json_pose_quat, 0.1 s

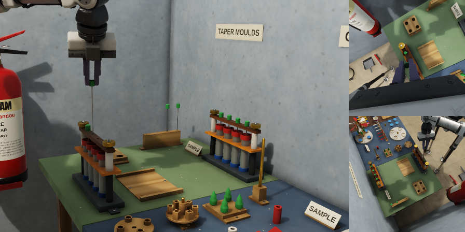R 574 -66 1100, 28 27 -92, 69 -73 0, 12. Base. Camera -181 -710 1237, 86 46 -23, 48 -88 3
{"arm": {"position": [0.574, -0.066, 1.100], "rotation": [0.074, -0.911, -0.362, -0.181], "gripper": 0.012}, "base": [0.000, 0.000, 0.000]}

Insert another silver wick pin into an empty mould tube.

{"arm": {"position": [0.574, -0.066, 1.088], "gripper": 0.000}}
